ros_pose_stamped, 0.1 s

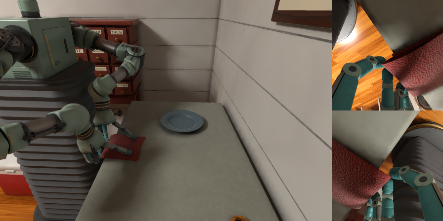R 309 -244 -14, 11 31 -94, -99 2 -11, 78, tips 0 -118 122, 10 6 147, -10 6 146. L 309 -159 -15, 10 -29 -95, 99 1 10, 78, tips 0 117 123, 10 -5 147, -10 -6 147. Camera 584 -812 500, -3 88 -47, 100 4 1
right_pose: {position: {x: 0.3094, y: -0.2441, z: -0.0145}, orientation: {x: -0.698, y: 0.697, z: 0.073, w: 0.150}}
right_gripper: {position: 0.0779}
right_thumb: {thumb_x: 0.0000, thumb_y: -0.1178, thumb_z: 0.1216}
right_index: {index_x: 0.0101, index_y: 0.0060, index_z: 0.1467}
right_middle: {middle_x: -0.0099, middle_y: 0.0056, middle_z: 0.1463}
left_pose: {position: {x: 0.3088, y: -0.1593, z: -0.0145}, orientation: {x: 0.699, y: 0.698, z: -0.068, w: 0.140}}
left_gripper: {position: 0.0775}
left_thumb: {thumb_x: 0.0000, thumb_y: 0.1169, thumb_z: 0.1227}
left_index: {index_x: 0.0100, index_y: -0.0055, index_z: 0.1470}
left_middle: {middle_x: -0.0103, middle_y: -0.0060, middle_z: 0.1468}

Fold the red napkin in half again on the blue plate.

right_pose: {position: {x: 0.3243, y: -0.2440, z: -0.0039}, orientation: {x: -0.695, y: 0.699, z: 0.070, w: 0.153}}
right_gripper: {position: 0.0777}
right_thumb: {thumb_x: 0.0000, thumb_y: -0.1174, thumb_z: 0.1218}
right_index: {index_x: 0.0101, index_y: 0.0061, index_z: 0.1466}
right_middle: {middle_x: -0.0098, middle_y: 0.0056, middle_z: 0.1463}
left_pose: {position: {x: 0.3238, y: -0.1591, z: -0.0049}, orientation: {x: 0.696, y: 0.700, z: -0.063, w: 0.147}}
left_gripper: {position: 0.0774}
left_thumb: {thumb_x: 0.0000, thumb_y: 0.1173, thumb_z: 0.1228}
left_index: {index_x: 0.0099, index_y: -0.0054, index_z: 0.1470}
left_middle: {middle_x: -0.0102, middle_y: -0.0060, middle_z: 0.1468}
